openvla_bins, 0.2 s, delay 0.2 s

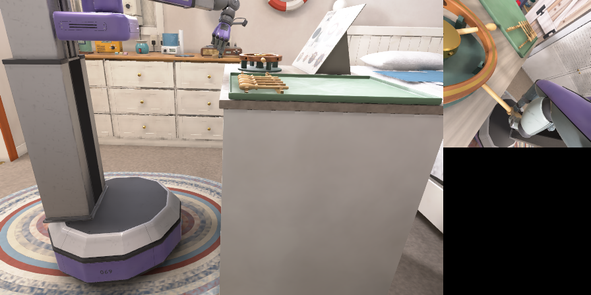R -7 -428 1268, -26 81 52, -9 51 -85, 0, tips 14 37 122, 16 61 122, 7 33 74, -8 30 66, -17 31 59. Base. Camera 1020, 2 -92 -39

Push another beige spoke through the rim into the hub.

145 128 128 128 128 128 0 128 128 128 128 128 128 128 128 128 128 128 128 128 128 128 128 128 128
